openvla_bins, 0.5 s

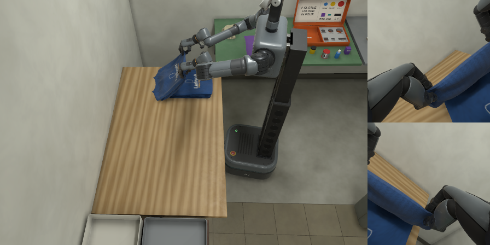R -3 -507 2248, -22 56 80, -97 -15 -17, 3, tips 12 32 124, 24 50 125, 6 52 126, -13 50 122. L -4 -337 2128, -22 56 80, 98 15 16, 4, tips 21 -31 124, 24 -52 125, 6 -51 124, -13 -48 122. Base. Camera 1758, -5 -58 -81

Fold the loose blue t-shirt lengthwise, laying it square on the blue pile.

129 127 127 128 128 128 0 128 128 128 128 128 128 128 128 128 128 128 128 128 128 127 128 128 128 1 128 128 128 128 128 128 128 128 128 128 128 128 128 128 128
